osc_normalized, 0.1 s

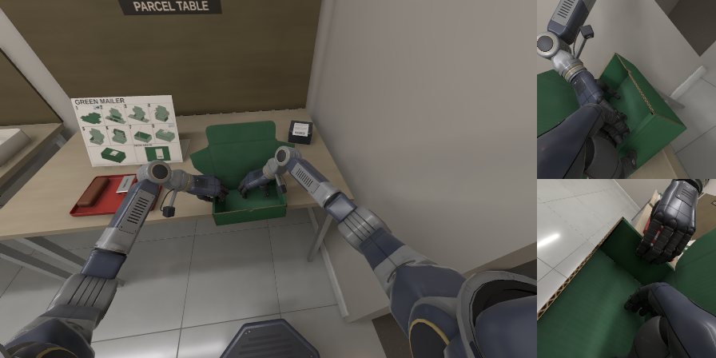R 591 -8 837, 12 1 -99, 6 100 2, 71, tips 13 3 124, 20 87 125, 4 91 125, -12 92 122, -27 93 107. L 555 140 881, 28 -3 -96, -4 100 -5, 12, tips 17 -37 120, 21 -63 123, 4 -65 122, -12 -69 121, -27 -71 109. Base. Head -6 47. Camera 107 -7 1450, 68 -8 -73, -11 -99 0

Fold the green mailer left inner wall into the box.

[0.001, -0.002, -0.001, 0.000, 0.000, 0.000, -0.53, 0.000, 0.000, 0.000, 0.000, 0.000, 0.000, 0.000, 0.000, 0.000, 0.000, 0.000, 0.000, 0.000, 0.000, 0.000, 0.002, 0.003, -0.042, 0.025, -0.059, -0.047, 0.93, 0.001, 0.026, 0.009, 0.001, -0.012, 0.006, 0.000, 0.000, 0.000, 0.000, -0.006, 0.000, 0.000, -0.007, 0.000, 0.000, 0.000, -0.002, 0.000, 0.000]
